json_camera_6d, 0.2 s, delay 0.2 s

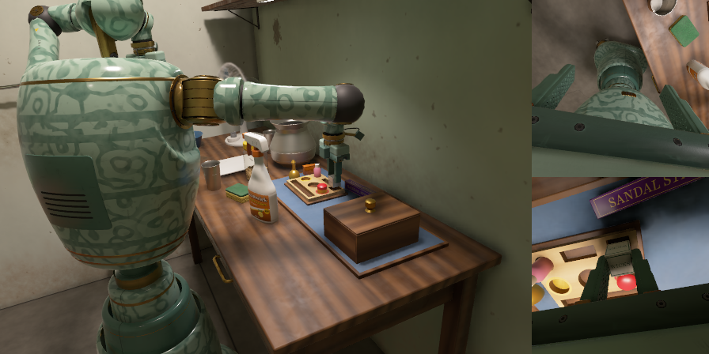R 226 0 1199, 9 92 39, 36 34 -87, 29. L -358 -268 1156, 9 92 39, 95 4 -32, 110. Base. Camera 560, -9 -92 -39
{"right": {"position": [0.226, 0.000, 1.199], "rotation": [0.931, -0.216, 0.296, 0.355, 0.335, -0.873], "gripper": 0.029}, "left": {"position": [-0.358, -0.268, 1.156], "rotation": [0.304, -0.396, 0.866, 0.948, 0.036, -0.316], "gripper": 0.110}, "base": [0.000, 0.000, 0.000]}

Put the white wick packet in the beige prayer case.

{"right": {"position": [0.228, 0.006, 1.203], "rotation": [0.930, -0.216, 0.297, 0.356, 0.335, -0.872], "gripper": 0.027}, "left": {"position": [-0.358, -0.268, 1.156], "rotation": [0.304, -0.396, 0.866, 0.948, 0.036, -0.316], "gripper": 0.110}, "base": [0.000, 0.000, 0.000]}
